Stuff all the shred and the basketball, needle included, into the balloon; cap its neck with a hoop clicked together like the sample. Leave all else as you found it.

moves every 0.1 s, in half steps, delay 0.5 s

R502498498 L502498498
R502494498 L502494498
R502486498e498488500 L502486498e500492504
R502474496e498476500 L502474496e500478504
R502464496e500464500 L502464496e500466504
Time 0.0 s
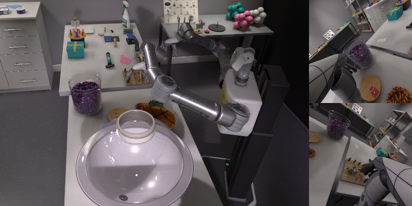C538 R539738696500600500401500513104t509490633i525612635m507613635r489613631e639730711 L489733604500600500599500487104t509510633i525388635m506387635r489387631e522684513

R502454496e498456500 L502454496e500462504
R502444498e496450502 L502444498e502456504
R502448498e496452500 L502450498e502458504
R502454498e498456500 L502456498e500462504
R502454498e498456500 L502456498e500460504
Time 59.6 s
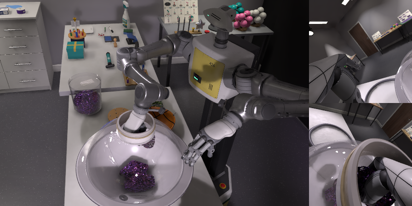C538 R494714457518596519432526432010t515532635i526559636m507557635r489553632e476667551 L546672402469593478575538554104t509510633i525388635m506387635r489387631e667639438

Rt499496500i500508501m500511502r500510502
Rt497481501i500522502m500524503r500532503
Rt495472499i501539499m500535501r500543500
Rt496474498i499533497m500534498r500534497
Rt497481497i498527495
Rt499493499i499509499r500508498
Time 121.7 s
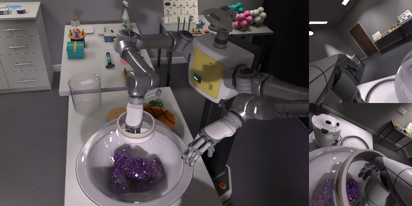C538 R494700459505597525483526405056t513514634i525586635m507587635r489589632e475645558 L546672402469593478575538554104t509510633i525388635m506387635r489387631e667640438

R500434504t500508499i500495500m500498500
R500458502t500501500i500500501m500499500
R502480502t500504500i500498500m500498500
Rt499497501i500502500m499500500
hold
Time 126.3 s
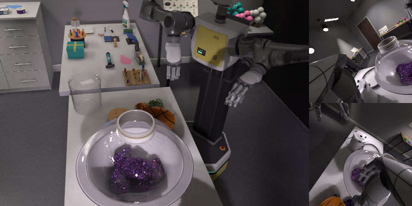C538 R533668524500597526501526403040t514523634i525578635m507579635r489579632e502629618 L595672479473593473563538568104t509510633i525388635m506387635r489387631e707639537

L446518572565486540500
L443516573575482543500e486524479
L443512573587478544500
L446508572599472545500
L450500564607468543500
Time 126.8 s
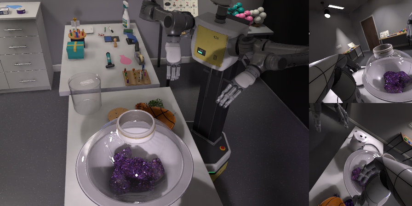C538 R533668524500597526501526404040t514523634i525578635m507579635r489579632e502629618 L584676491454589502552525582104t509510633i525388635m506387635r489387631e705641535

L457500555617462542500e486542479
L463500539627456539500
L472506522636454534500
L482514504640450530500e495550486
L491528489644446526500e499558488
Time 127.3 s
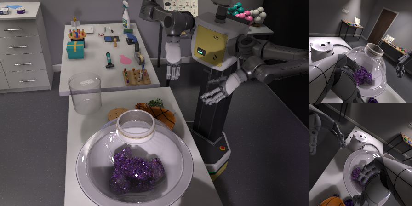C538 R533668524500597526501526404040t514523634i525578635m507579635r489579632e502629618 L569678510421543543531467589104t509510633i525388635m506387635r489387631e702646531

L500542480647444523500e503562490
L508558475649442519500e503560494
L518576475649442515500
L526590480645442513500
L535598485642440510500
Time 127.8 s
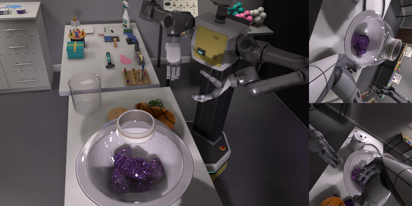C538 R533668524500597526501526404040t514523634i525578635m507579635r489579632e502629618 L562678512403475508526404511104t509510633i525388635m506387635r489387631e701657527

L541606495636440510500
L544606506628442507500e517550514
L545602516620444504500
L544594522612444504500
L544586530602448503500
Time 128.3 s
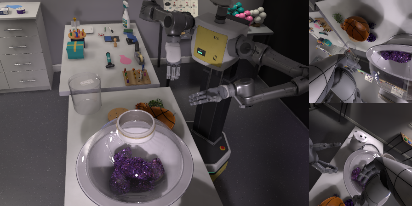C538 R533668524500597526501526403040t514523634i525578635m507579635r489579632e502629618 L568700502423507436557461428104t509510633i525388635m506387635r489387631e704671528

L541578534590452502500
L537566533578456499500
L531554533566462498500
L526542528552468498500
L520532524540474497500
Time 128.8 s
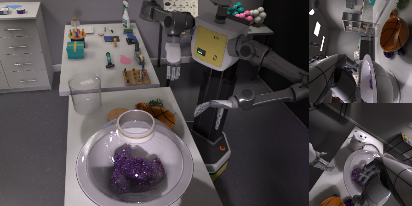C538 R533668524500597526501526404040t514523634i525578635m507579635r489579632e502630618 L580730506454574451588531465104t509510633i525388635m506387635r489387631e710683533

L515520517528482498500
L509510511516490499500
L503502506
hold
hold
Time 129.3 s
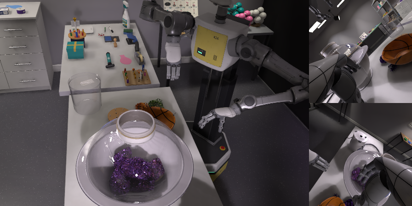C538 R533668524500597526501526404040t514523634i525578635m507579635r489579632e502630618 L589744515466593487592536516104t509510633i525388635m506387635r489387631e714689538

hold
hold
L501496506
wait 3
R486532525490494497500t499497500i500504500m500503500r500503500 L477506512500516500500t500497501i500503501m500503500r500503500
R472568548480486494500t499493500i500507500m500507500r500507500 L454514524500530500500t501493501i500507501m500507500r500507500
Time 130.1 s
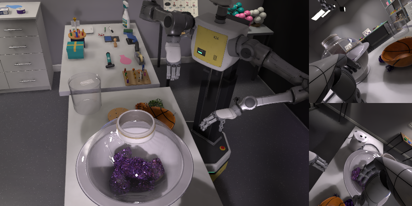C538 R533668524500597526501526404040t514523634i525578635m507579635r489579632e502630618 L590746516466594492591534523104t509510633i525388635m506387635r489387631e715689538

R458586563475482490500t498490500i500510500m500510500r500510500 L441516529500536498500t502490500i500510500m500510500r500510500
R460586563475482490500t498489500i500511500m500511500r500511500e407572582 L441516531500538498500t502489500i500510500m500511500r500511500
R467586561475484490500t498489500i500511500m500511500r500511500e419576583 L445516527500538500500t502491499i500509499m500511500r500511500
R473584558477484490500t498489500i500511500m500511500r500511500e431578584 L451516528500538502500t501491500i500509500m500511500r500511500
R475576554479484490500t498489499i500511500m500511500r500511500 L456516524500534500500t502491500i500510500m500511500r500511500
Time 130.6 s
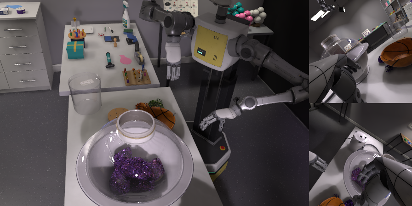C538 R532672527499598522504522403043t514521634i525580635m507581635r489581632e493634624 L587747518466594494592535516103t509509633i525389635m506389635r489389631e710688534

R474566548481486492500t498489499i500511500m500511500r500511500 L458512522500528500500t502490500i500511500m500511500r500511500
R472564544483488492500t498489499i500511500m500511500r500511500 L458512522500526500500t502489500i500511500m500511500r500511500
R472568548483486492500t498490499i500509499m500510500r500510500 L456514524500530500500t502489500i500511500m500511500r500511500e371422455
R472572550481486492500 L454514524500532498500t502490501i500511500m500511500r500511500e363428462
R469580554479484492500 L451516528500534496500t501491501i500511500m500511500r500511500e360440472
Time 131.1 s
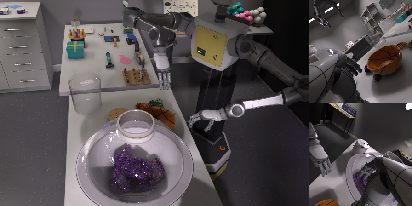C538 R523695540505600500520499402076t511505634i525597636m507598635r489598632e473653647 L573752525466594506593535484071t512493634i525406635m506406635r489406631e691678520

R467584555477484492500i500501500 L449518528498536498500t501491500i500511500m500511500r500511500e357456482
R467586557475484490500 L452518526498534498500t502490500i500511500m500511500r500511500
R467586557475484490500 L456516524500530498500t502489500i500506500m500505500r500505500
R467588557477482492500 L468510519500522500500i500506500m500505500r500505500e428506500
R467588555477484492500e503536556 L481506512500514500500t500493498i499506498m500504499e458512500
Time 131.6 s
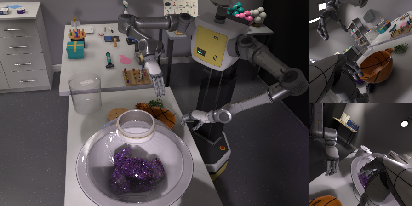C538 R516713551512598483532480407104t509490633i525612635m507612635r489613632e465671667 L561756531468594514585535460038t514477634i525423636m506423635r489423631e661661510

R470578548479486492500e515584556 L494502505500508500500t500499500i500502500m500501500r500501500e478508502
R476568544482486494500 Lt500496499i500502499m500501499r500501500
R483548533486488495500 Lt501488496i499506498m500503498
R492530521490492497500 Lt500500501i500500501m500501500
R497514510 L502500502t500497499i500502500m500501500
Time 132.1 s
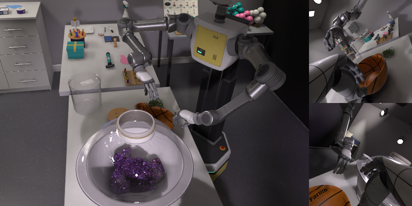C538 R507736565523591465543458420104t509490633i525612635m507613635r489613632e464683688 L550760536474594521572534439011t516463635i525436636m506435636r489435632e639658509

Lt499507502i501496501m500498501
Lm500499501
hold
hold
hold
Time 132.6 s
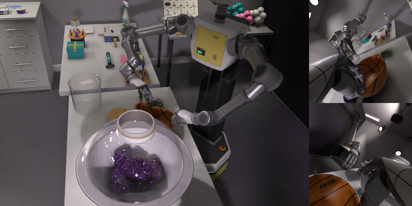C538 R502749574531584455548445431104t509490633i525612635m507613635r489613632e470703698 L549761537474594522571534438001t517457633i524440635m506438634r489437632e638659509

hold
R504498500
hold
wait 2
Rt500499500i500502499
Rt499493498i500510496m500505498r500502499
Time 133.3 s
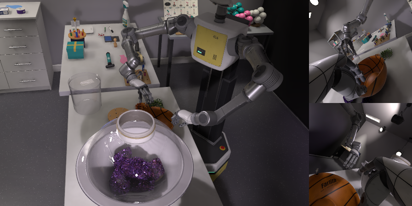C538 R502750573531584455548446431104t509490633i525612635m507613635r489613632e470703697 L549761537474594522571534438008t517461634i525437635m506437636r489437632e638659509

Rt498484492i500519489m500513492r500509495
Rt497476486i500523484m500521485r500519488
Rt498479486i500521481m500521483r500526481
Rt499486489i500514486m500513488r500518485
Ri500506492m500510490r500508491
Rr500505494
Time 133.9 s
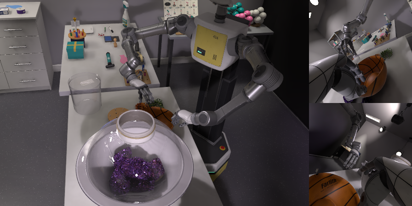C538 R502750573531584455548446431104t508483630i525622631m507618633r489616630e470703697 L549761537474594522571534438008t517461634i525437635m506437636r489437632e638659509

Rm500504497
R504510500 L502508502
R506534501 L504532502502498500500
R506556501 L506552505
R504562498e517546487 L504558504
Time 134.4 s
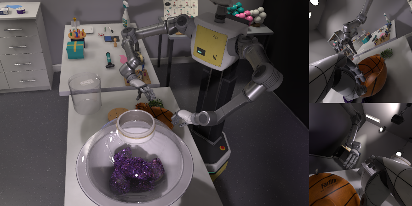C538 R502750573531584455548446431104t506461615i525642612m507641613r489640611e470703697 L549761537474594522571534438008t517461634i525437635m506437636r489437632e638659509

R502564500e517544487 L502556504
R504562500e519544488 L500556504
R504562500500500500500e521546486 L500556504
R504562500e521544484 L500554504
R509550493 L495542512
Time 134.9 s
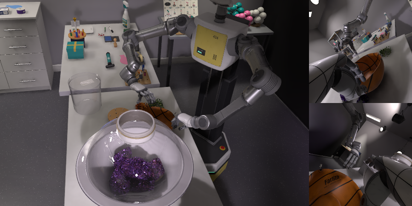C538 R503760573531584455548445431104t506461615i525642611m507643612r489643608e472710696 L550770538474594523571534439008t517462634i525437635m506437636r489437632e637667509

R518518477 L486516527
R525494464502500502500 L477496538
R532484461 L472490544
R532486461502500502500 L470492546
R532488461502500502500e490480451 L470492548
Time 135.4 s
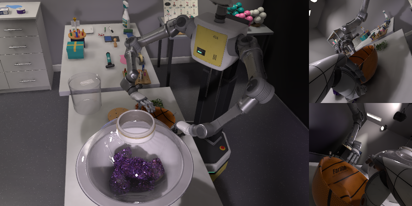C538 R504776572532584455548445431104t506461615i525642611m507643612r489643608e477721693 L549784539474594523571534439008t517462634i525437635m506437636r489437632e633679509

R530486458502500502500t500499499e492480449 L472492548
R532486459e494482449 L470490548m500496501
R529494464506500505500e491468443 L474490540r500499500
R522508476517500514500t500499499e480432430 Lm501494501r500498500
R515516485526500520500e481418422 L497494510m501493502
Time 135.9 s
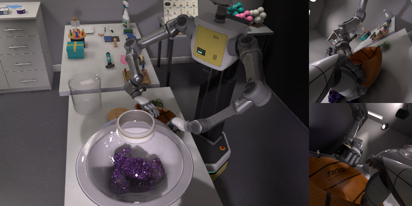C538 R511774562531585457549447430104t506461615i525642611m507643612r489643608e475718683 L542783549474594523571535439007t517462634i525437635m506440635r489437631e631682510

R513520489530500523500e492440431 Lr500496501
R513522491530502523500e507480444 Lm501492503
R513524491530502523500t500500499
R513524489530502523500 Lm500492503r499497501
R511524487530502523500
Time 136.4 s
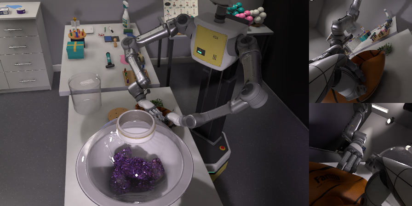C538 R515775555523592468553460425104t506461615i525642611m507643612r489643608e471705667 L537782556474594523571534439006t517462634i525437635m506440634r489439631e630685511

R511520489525502518500 L498496504r499497501
R506510495513502511500 Lm500493502
hold
hold
Lm501494502
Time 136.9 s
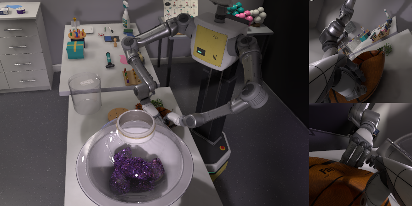C538 R517783553505600494557492419104t506460614i525642611m507643612r489643608e474701653 L538782556474594523571534439008t517462634i525437635m506438635r489437631e630685511

Ri500498502m500498502r500497502
Rt500501500i500495505m500495505r500495505
Rt500501500r500495505
Rt500501500i500497504m500495505r500495505 Lr500499501
Rt500501500i500496504m500495505r500495505
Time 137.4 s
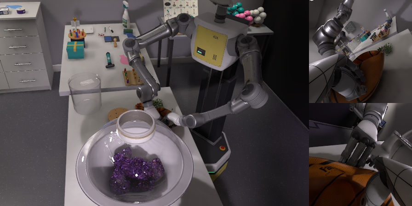C538 R517784552500600500557499418104t506460614i525642611m507643612r489643608e475701650 L538782556474594523571534439008t517462634i525437635m506437635r488436631e630685511

Rt500501500i500496504m500495504r500495505 Lr500499500
Rt500501500i500495504m500494504r500495504
Rt500501500i500495504m500494504r500494505 Lm500495502r500499500
Rt500501500i500495504m500495504r500494504 Lr500499500
Rt500501500i500496504m500496504r500495504
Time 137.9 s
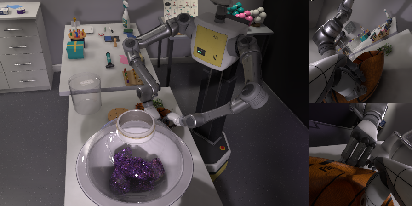C538 R517784552500600500557499418104t506460614i525637617m507636619r489636615e475701650 L538782556474594523571534439008t517462634i525437635m507437636r489436632e630685511

Rt500501500i500496503m500496503r500494504
Rt500501500i500495504m500495504 Lm500495501
Rt500501500i500495504m500495504r500495504
Rt500501500i500495503m500495503r500495503
Rt500501500i500494504m500494503r500495503
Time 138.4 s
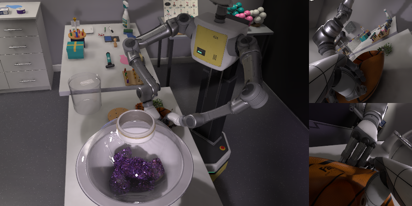C538 R517784552500600500557499418104t506460614i525629624m507628626r489628622e475701650 L538782556474594523571534439008t517462634i525437635m507437636r489437631e630685511

Rt500501500i500494503m500494503r500494503 Lr500498501
Rt500501500i500495503r500495503
Rt500501500i500495503m500496503r500495503
Rm500496502r500495502
Ri500495503m500495502r500494501
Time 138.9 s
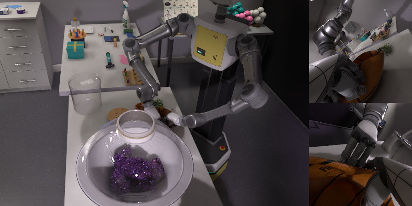C538 R517784552500600500557499418104t506460614i525622629m507620631r489620628e475701650 L538782556474594523571534439008t517462634i525437635m507437635r489437631e630685511

Ri500494502m500495501r500493501
Rm500495501r500495501
Ri500496501
Ri500496500m500494500r500494501
Ri500494500
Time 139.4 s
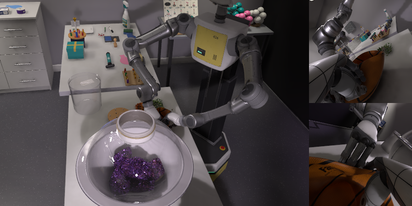C538 R517784552500600499557499418104t506460614i525615634m507614635r489615631e476701650 L538782556474594523571534439008t517462634i525437635m507437635r489437631e630685511

Rr500494500
Ri500494500m500494500r500494500
R504500504502500500500i500493500m500494500r500494500 Lm499496501r500501500
Ri500493501m500493501r500493501
Ri500493501m500493501r500493501 Lm499497501
Ri500493501r501493501
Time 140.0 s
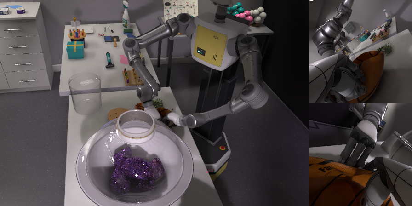C538 R517784552500600499557499418104t506460614i524607635m506610635r488610631e476701650 L538782556474594523571534439008t517462634i525437635m507437635r489436632e630685511

Rm501495500
Rm501495500r500494500 Lm500497501
Ri500496500m500495500
Ri500496500m500495500r500494500
Ri500496500m500495500r500494500
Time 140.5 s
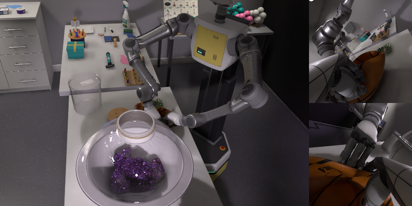C538 R517784552501600499557499418104t506460614i525601635m506604635r488605631e476701649 L538781556474594523571534438009t517462634i525437635m506437635r489437632e630685511

Ri500495500m500495500
Rm500495500r500494501
Ri500495500m500495500r501494501
Ri500495500m500495500 Lm500497501
Ri500495500m500495500
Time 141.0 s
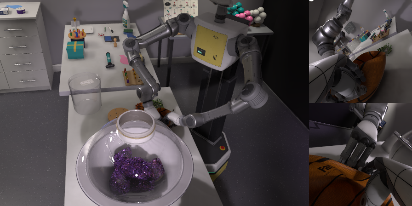C538 R517784552501600500558499418104t506460614i525597635m506600635r488602631e476701649 L538781556474594523571534438008t517462634i525437635m506437635r489437632e630685511

Ri500495500m500495500r500495500
Ri500495500m500495500
Ri500495500m500495500
Ri500495500m500495500r500495500
Ri500495500m500495499
Ri500495500m500494499r500495500
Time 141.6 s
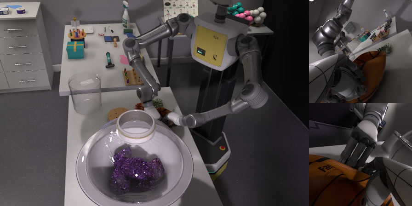C538 R517784552501600500558499418104t506460614i524591635m506594636r489598632e476701649 L538781556474594523571535439008t517462634i525437635m507437635r489437632e630685511

Ri500495500
Ri500495500m500495500r500495500 Li500500501m499497502
Ri500495500m500495500
Ri500494500m500495500
Ri500494500m500495500r500495500
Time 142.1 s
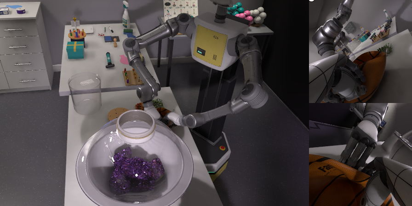C538 R517784552501600500558499418104t506460614i524585636m506589635r489596631e476701649 L538781556474594523571535439008t517462634i525437635m507437635r489437632e630685511

Ri500494500m500494500 Lm500498500
Ri500493499r500495500
Ri500493499m500494499r500495500
Ri500493499m500494499 Li500498500
Rm500494499r499495500
